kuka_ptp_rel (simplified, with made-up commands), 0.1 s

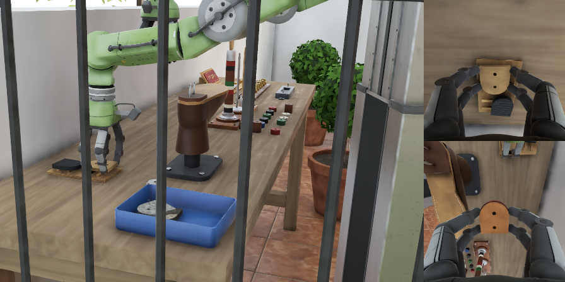R joints 1 -34 88 64 108 162 126, 433 -201 1047, 0 0 -100, 95 -32 0, 46, tips 18 -31 146, 18 31 146, -18 32 146, -18 -32 146. L joints -26 28 20 31 152 94 70, 554 -29 819, 1 0 -100, 31 95 0, 51, tips 19 34 147, 18 -33 146, -18 -31 146, -18 34 146. Torso joints 813. Base. Camera 375 1065 1195, -6 -96 -28, -100 5 4

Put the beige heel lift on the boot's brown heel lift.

R: PTP_REL {A1 -0.02, A2 -0.11, A3 0.03, A4 0.09, A5 -0.01, A6 0.01, A7 0.01}
R: GRIP(31.4)
L: PTP_REL {A1 -0.12, A2 -4.99, A3 4.38, A4 4.41, A5 -1.19, A6 3.16, A7 2.13}
L: GRIP(36.2)
